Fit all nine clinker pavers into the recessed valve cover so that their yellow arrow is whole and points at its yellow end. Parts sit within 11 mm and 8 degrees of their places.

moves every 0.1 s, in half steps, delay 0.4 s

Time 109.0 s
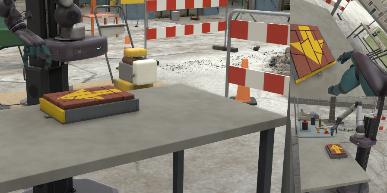C514 R401583687501600500592499461080t515499625i524594626m506594626r490541566l479539559e381470757

hold
R502500499
hold
hold
R503500501
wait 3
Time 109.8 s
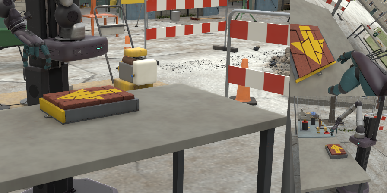C514 R401583687501600500592500461080t515499625i524594626m506594626r490541566l479539559e381470757

hold
hold
hold
hold
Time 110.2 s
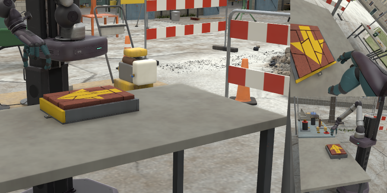C514 R402583687501600500592500461080t515499625i524594626m506594626r490541566l479539559e381470756

hold
hold
hold
hold
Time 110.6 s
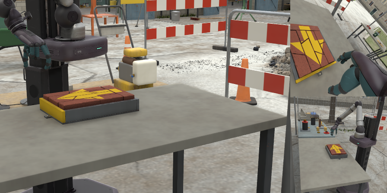C514 R402583687501600500592500461080t515499625i524594626m506594626r490541566l479539559e381470757

done
